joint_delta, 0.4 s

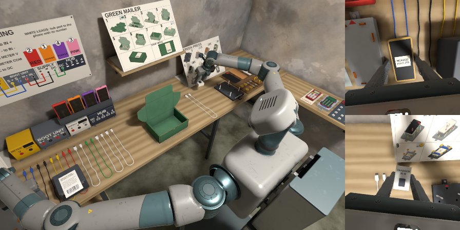R joints 94 50 -92 85 -103 76 -132, 762 -400 99, 37 -7 -93, -19 -98 0, 47. L joints 90 67 -98 47 96 -84 -18, 570 775 15, 0 0 -100, 4 -100 0, 81. Torso joints 598. Base. Camera -53 494 951, 55 -44 -71, -61 -79 2

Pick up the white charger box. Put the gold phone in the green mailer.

R500500500500500500500490 L503500501499499495499480 B500500500
